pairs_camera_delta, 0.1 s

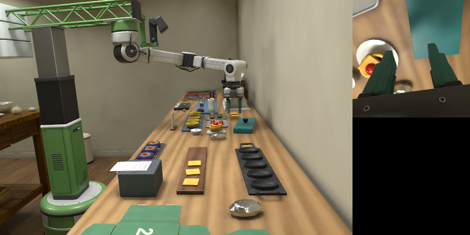R 305 -34 1485, 7 97 23, 95 1 -30, 47. Base. Camera 386, -6 -98 -20

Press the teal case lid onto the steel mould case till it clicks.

position x=+41 y=-3 z=+36 rotation rx=-1.0 ry=+1.0 rz=+0.3 | base forward=+0 left=+0 turn_left=+0.0
